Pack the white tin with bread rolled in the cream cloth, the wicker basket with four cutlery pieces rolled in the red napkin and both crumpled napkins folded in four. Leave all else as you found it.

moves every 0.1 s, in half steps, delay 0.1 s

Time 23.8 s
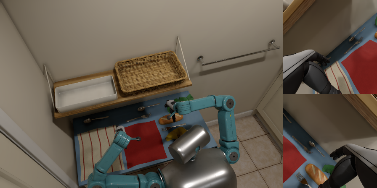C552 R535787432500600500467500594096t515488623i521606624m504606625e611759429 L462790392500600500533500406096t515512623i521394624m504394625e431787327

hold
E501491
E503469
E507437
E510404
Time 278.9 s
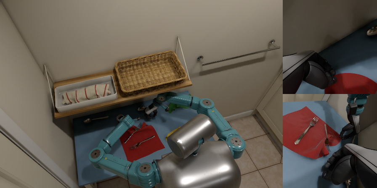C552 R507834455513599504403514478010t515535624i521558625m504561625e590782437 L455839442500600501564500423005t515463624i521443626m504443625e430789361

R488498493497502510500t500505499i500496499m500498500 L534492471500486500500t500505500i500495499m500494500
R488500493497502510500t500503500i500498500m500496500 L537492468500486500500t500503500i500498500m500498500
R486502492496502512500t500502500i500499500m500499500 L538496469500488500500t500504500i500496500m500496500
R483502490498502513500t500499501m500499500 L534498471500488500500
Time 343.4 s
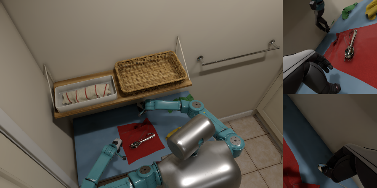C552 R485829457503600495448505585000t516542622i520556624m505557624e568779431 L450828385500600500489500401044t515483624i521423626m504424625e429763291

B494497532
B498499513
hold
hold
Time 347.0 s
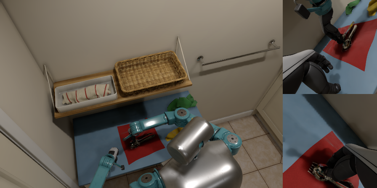C552 R475834408512594468465534587000t515543623i520556624m505557625e550778418 L448828375500600500497500400044t515483624i521423626m504424625e433763282

R500500500
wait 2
R500502500
R501506499
R503510497
R503512497499498499500
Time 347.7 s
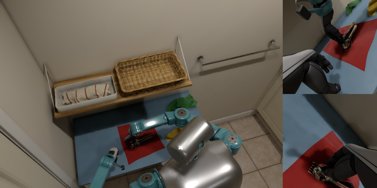C552 R475835408512594468465534587000t515543623i520556624m505557625e550779418 L448828375500600500497500400044t515483624i521423626m504424625e433763282

R503512497
R500510497
R500508497
R501508499
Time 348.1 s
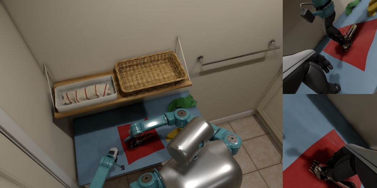C552 R476838407513594468465535587000t515543623i520556624m505557625e550780418 L448828375500600500497500400044t515483624i521423626m504424625e433763282

R501506499
R500504500
R500504500
Rt502513495
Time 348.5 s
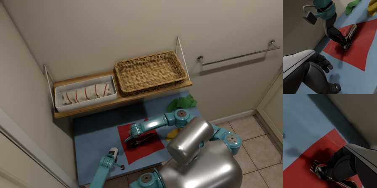C552 R476839407513594468465535587000t515543623i520556624m505557625e550781418 L448828375500600500497500400044t515483624i521423626m504424625e433763282

hold
hold
Rt501509497i500493498m500496499
R500500500501500501500t500503499i500498499m500499499
R500498500t500499500i500501500m500501500
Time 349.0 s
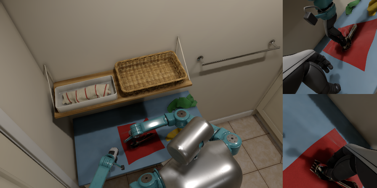C552 R476839407513594468465535587000t515542623i521556625m504557625e550781418 L448828375500600500497500400044t515483624i521423626m504424625e433763282

Rt500501500i500499500m500500499
R499498501t500500499i500500499m500500499
R499498501t500501500i500499500
Rt500497500i500504500m500504500
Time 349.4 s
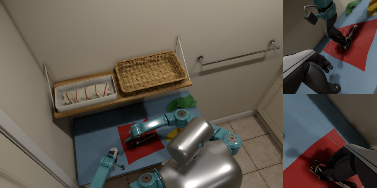C552 R476839407513594468464534587002t515541623i521557624m504558625e550781418 L448828375500600500497500400044t515483624i521423626m504424625e433763282

R500498500t500488500i500510500m500509500
Rt500487501i500511500m500508501
Rt500491501i500507501m500504501
Ri500501501
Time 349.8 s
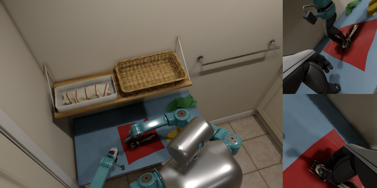C552 R476839407513594468464534587022t515530624i521567625m504567625e550781418 L448828375500600500497500400044t515483624i521423626m504424625e433763282

Rt500498500i500498500
Rt500499500
hold
R501498501
hold
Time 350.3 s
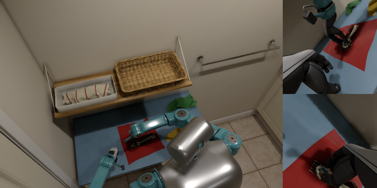C552 R476838407513594468464534587024t515527624i521566625m504567625e550781418 L448828375500600500497500400044t515483624i521423626m504424625e433763282

R499500501
hold
hold
hold
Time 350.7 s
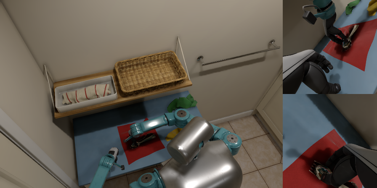C552 R476838408513594468464534587024t515527624i521566625m504567625e550781418 L448828375500600500497500400044t515483624i521423626m504424625e433763282

R501494499
R501488499t500499500i500501500
R500486500
R499488501m500501500
R500488500
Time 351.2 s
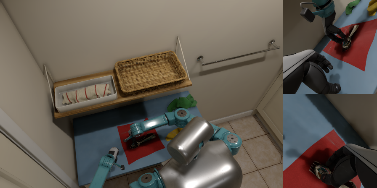C552 R476836407513594469464534587025t515527624i521567625m504567625e550780418 L448828375500600500497500400044t515483624i521423626m504424625e433763282

R500488500t500499500i500501500
R500488500
R500488500t500499500m500501500 L500498500
R500488500
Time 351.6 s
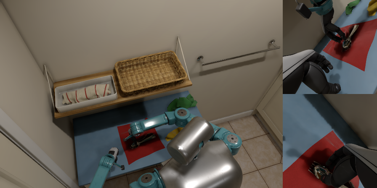C552 R476834407513594468464534587027t515526624i521568625m504567625e550778418 L448828375500600500497500400044t515483624i521423626m504424625e433763282

R500490500t500499500i500501500m500502500
R503490500500496500500
R506490500501494501500t500497500i500502500m500502500
R511490500503490503500i500502500
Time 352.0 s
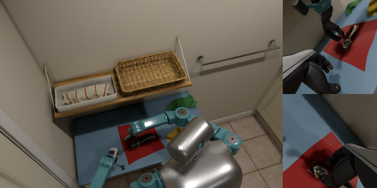C552 R476831407513594469463534587029t515525624i521569625m504569626e551777419 L448828375500600500497500400044t515483624i521423626m504424625e433763282

R518490499506484503500t500497500i500503500m500502500
R524490499507478504500e525488529
R530490499508474506500t500497500i500503500m500503500 L503500500500504500500
R534490500508472506500 L507502501500508500500
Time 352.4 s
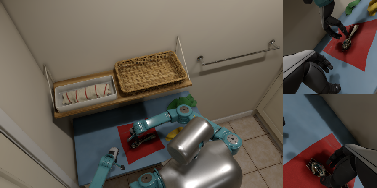C552 R480829407514596475451529582035t515522624i521572625m504572626e556776425 L448828375500600500496500400044t515483624i521423626m504424625e433763282

R535492499508468506500t501497500i500502500m500503500 L511502503500514500500
R540492498508464506500i500502500 L516502504500520500500
R542492498510462507500t500498500i500502500m500502500 L518502504500524500500
R541494496507462507500t500498500i500502500 L523504506500530500500
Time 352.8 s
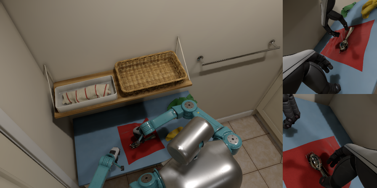C552 R489827407514598486429519568041t515519624i521575625m504575626e565775433 L451828376500600500482500402044t515483624i521423626m504424625e432764284

R538496496507462507500 L525504506500532500500
R537498495506464506500 L528504506500534500500
R535498496504466504500 L528504506500536500500
R534500495501466504500e542496520 L528504506500534500500
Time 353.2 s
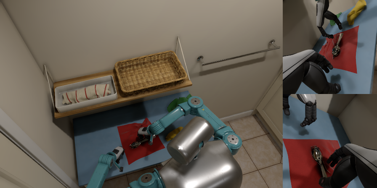C552 R497827407511599494413513547043t515518624i521576625m504576626e575775438 L456829377500600500458500409044t515483624i521423626m504424625e430767288

R533502493501466504500e544496519 L528504506500532500500
R533504493500464506500e545502517 L525504506500530500500
R534506492500462506500e549506516 L521504504500528500500
R533506490500464506500 L523504503500526500500
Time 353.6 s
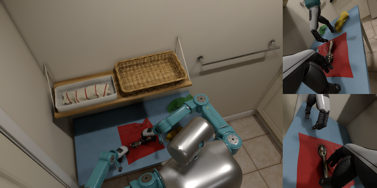C552 R503827406509600497404509526043t515518624i521576625m504576626e585775442 L461830378500600500441500419044t515483624i521423626m504424625e428770292

R533504490501464507500 L524504504500526500500
R530506490500466506500 L523504503500526500500
R528508492499468504500 L523504506500524500500
R526508492499470504500 L521504504500524500500
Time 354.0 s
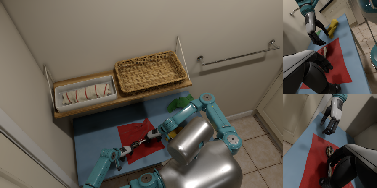C552 R510828404504600500400504500043t515518624i521576625m504576626e594777444 L466831379500600500427500432044t515483624i521423626m504424625e426774298

R523508492500474506500 L520504503500522500500
R518508493499478504500 L517504503500518500500
R517508495500480503500 L516504502500514500500
R513508496500484503500 L513506502500512500500
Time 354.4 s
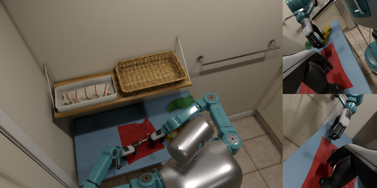C552 R514830402501600500402501482043t515518624i521576625m504576626e600778445 L470832380500600500418500443044t515483624i521423626m504424625e425776302

R511508497499488501500 L511506500500508500500
R509508497500490500500 L507506501500504500500
R506508497 L506506500500502500500
R506510497500496500500 L503508500
